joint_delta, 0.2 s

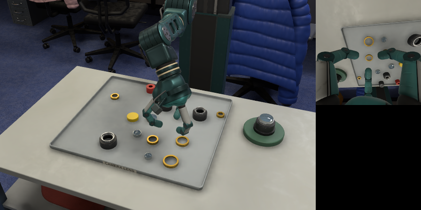R joints -3 57 45 31 -76 128, 688 93 148, 0 1 -100, -58 -82 -1, 50, tips 0 -33 138, 29 17 138, -29 17 138. Torso joints 762. Base. Camera 1368 308 755, -75 -28 -60, -34 94 -1

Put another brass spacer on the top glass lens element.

R499501506499495503501t500500500i500500500m500500500 T489 B500500500
